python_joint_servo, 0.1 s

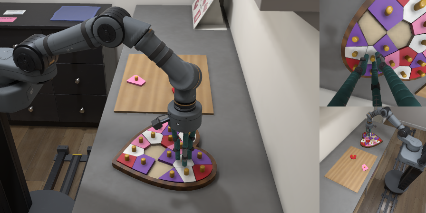R joints 17 -5 59 70 -15 58 -95, 671 -148 836, 2 0 -100, -92 39 -2, 27. Torso joints 754. Base. Camera 663 -1019 1622, -6 83 -56, 100 7 0
arm.servo_j([0.301, -0.083, 1.022, 1.229, -0.269, 1.017, -1.666])
arm.gripper.move(0.027)
torso.move(0.754)
base.move(0.000, 0.000, 0.000)

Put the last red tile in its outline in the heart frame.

arm.servo_j([0.302, -0.083, 1.013, 1.230, -0.272, 1.027, -1.669])
